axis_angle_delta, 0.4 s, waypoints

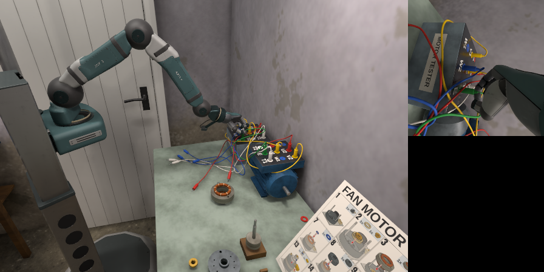R 631 -382 143, 21 -74 -64, 98 20 10, 0, tips 14 41 103, 20 48 105, 6 45 63. Base. Camera -112 -967 657, 56 67 -49, 75 -66 -3

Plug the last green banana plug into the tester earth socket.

position: -0.3 -0.1 -2.1; rotation: -0.03 1.00 0.00 0.5; gripper: 0.1; thumb: 0.8 1.9 -1.3; index: 0.5 -1.9 -1.6; middle: 0.0 0.0 0.0
base: 0.0 0.0 0.0
